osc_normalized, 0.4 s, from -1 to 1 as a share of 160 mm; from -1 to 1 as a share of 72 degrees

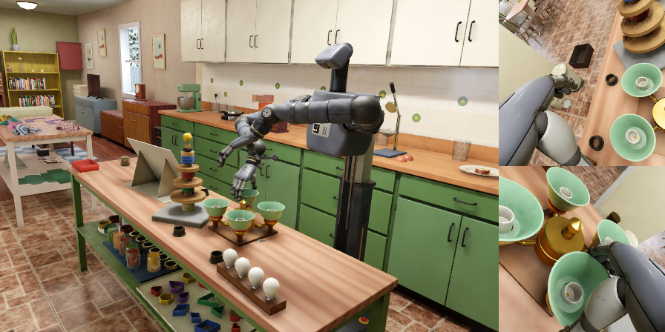R 446 -64 121, -1 0 -100, 86 52 0, 96, tips 15 -15 121, 21 111 121, 4 98 125, -13 99 121, -28 99 105. L 573 142 317, 0 0 -100, -83 56 0, 96, tips 15 22 117, 21 -116 118, 4 -117 119, -12 -117 116, -28 -112 97. Base. Camera 1111 1329 663, -42 -87 -26, -90 43 3

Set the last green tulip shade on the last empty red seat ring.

[-0.004, 0.003, -0.052, 0.000, 0.000, 0.000, -1.00, 0.000, 0.000, 0.000, 0.000, 0.000, 0.000, 0.000, 0.000, 0.000, 0.000, 0.000, 0.000, 0.000, 0.000, 0.000, 0.000, 0.000, 0.000, 0.000, 0.000, 0.000, -1.00, 0.000, 0.000, 0.000, 0.000, 0.000, 0.000, 0.000, 0.000, 0.000, 0.000, 0.000, 0.000, 0.000, 0.000, 0.000, 0.000, 0.000, 0.000]
